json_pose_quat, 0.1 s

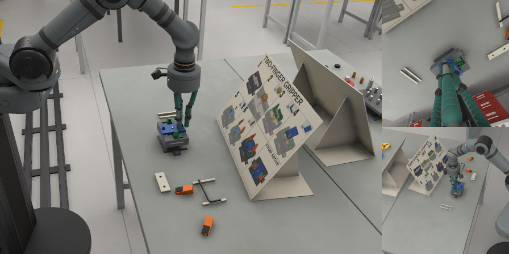R 586 -24 79, 1 0 -100, 43 -90 1, 16. Base. Camera 571 -1046 777, 4 82 -57, 100 -1 6
{"arm": {"position": [0.586, -0.024, 0.079], "rotation": [0.002, 0.975, 0.220, 0.003], "gripper": 0.016}, "base": [0.000, 0.000, 0.000]}

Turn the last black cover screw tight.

{"arm": {"rotation": [0.001, 0.893, 0.449, 0.004]}}
